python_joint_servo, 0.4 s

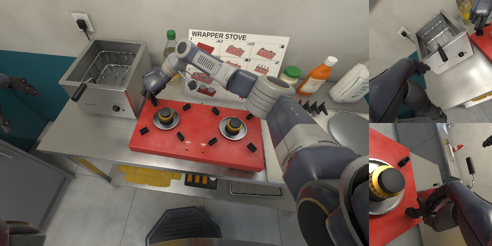R joints 5 71 -75 38 113 -66 -106, 602 67 128, 29 26 -92, -47 88 10, 13, tips 15 33 124, 24 61 125, 6 61 125, -10 41 62, -22 39 56. L joints 86 73 -56 108 80 -89 2, 421 381 312, 0 0 -100, -98 20 0, 96, tips 15 12 123, 21 -106 124, 4 -106 125, -13 -107 122, -28 -104 102. Torso joints 719. Base. Head -7 57. Camera 103 -6 666, 53 -7 -84, -12 -99 0
right.servo_j([0.089, 1.243, -1.312, 0.663, 1.967, -1.144, -1.850])
right.gripper.move(0.013)
right.move_thumb(0.015, 0.033, 0.124)
right.move_index(0.024, 0.061, 0.125)
right.move_middle(0.006, 0.061, 0.125)
right.move_ring(-0.010, 0.041, 0.062)
right.move_little(-0.022, 0.039, 0.056)
left.servo_j([1.505, 1.272, -0.985, 1.887, 1.399, -1.561, 0.036])
left.gripper.move(0.096)
left.move_thumb(0.015, 0.012, 0.123)
left.move_index(0.021, -0.106, 0.124)
left.move_middle(0.004, -0.106, 0.125)
left.move_ring(-0.013, -0.107, 0.122)
left.move_little(-0.028, -0.104, 0.102)
torso.move(0.719)
base.move(0.000, 0.000, 0.000)
head.move(-0.121, 0.999)

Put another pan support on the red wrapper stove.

right.servo_j([0.198, 1.297, -1.348, 0.814, 1.976, -1.147, -1.743])
right.gripper.move(0.018)
right.move_thumb(0.015, 0.030, 0.124)
right.move_index(0.024, 0.063, 0.125)
right.move_middle(0.006, 0.063, 0.125)
right.move_ring(-0.010, 0.041, 0.064)
right.move_little(-0.022, 0.040, 0.058)
left.servo_j([1.504, 1.273, -0.986, 1.889, 1.399, -1.561, 0.039])
